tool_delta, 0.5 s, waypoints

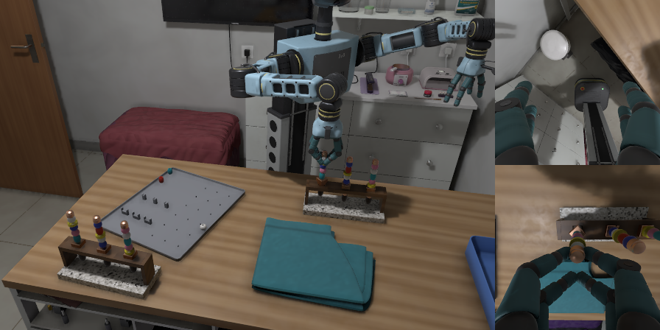R 225 610 1039, 0 100 0, 98 0 -19, 11, tips 18 -13 131, 19 14 130, -19 5 128, -19 -8 128. L 726 517 1293, 0 100 0, -84 0 -55, 112, tips 19 66 131, 19 -66 131, -19 -66 131, -19 66 131. Base. Camera 1657, 0 52 86, 100 0 0

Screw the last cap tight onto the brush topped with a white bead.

R515523500500501367489t500507497i498488496m500496498r500504498 L500500500500500500500 B500500500
